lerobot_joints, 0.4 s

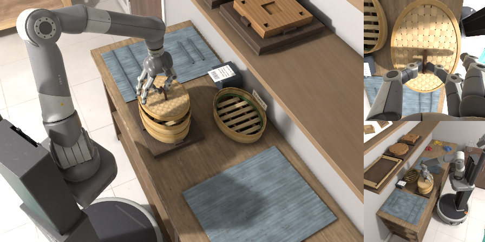R joints -61 27 -72 113 1 71 169, 509 -18 1042, -4 -14 -99, -88 47 -3, 5, tips 0 -15 176, 30 95 176, 0 13 178, -30 94 176. Torso joints 752. Base. Camera -254 -688 2134, 49 37 -79, 60 -80 0
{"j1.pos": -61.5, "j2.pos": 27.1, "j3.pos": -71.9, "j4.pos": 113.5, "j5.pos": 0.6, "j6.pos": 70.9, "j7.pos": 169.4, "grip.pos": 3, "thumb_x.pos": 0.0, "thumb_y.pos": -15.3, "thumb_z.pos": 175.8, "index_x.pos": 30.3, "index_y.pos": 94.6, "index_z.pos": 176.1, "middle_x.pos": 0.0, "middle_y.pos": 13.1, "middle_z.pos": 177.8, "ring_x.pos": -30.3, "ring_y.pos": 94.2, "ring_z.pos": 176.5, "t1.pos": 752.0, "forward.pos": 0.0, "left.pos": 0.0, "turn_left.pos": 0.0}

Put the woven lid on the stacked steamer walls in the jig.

{"j1.pos": -61.7, "j2.pos": 27.5, "j3.pos": -74.3, "j4.pos": 115.8, "j5.pos": 6.6, "j6.pos": 68.6, "j7.pos": 165.0, "grip.pos": 0, "thumb_x.pos": 0.0, "thumb_y.pos": -8.4, "thumb_z.pos": 172.9, "index_x.pos": 30.3, "index_y.pos": 94.3, "index_z.pos": 176.2, "middle_x.pos": 0.0, "middle_y.pos": 3.7, "middle_z.pos": 173.7, "ring_x.pos": -30.3, "ring_y.pos": 94.1, "ring_z.pos": 176.6, "t1.pos": 751.8, "forward.pos": 0.0, "left.pos": 0.0, "turn_left.pos": 0.0}
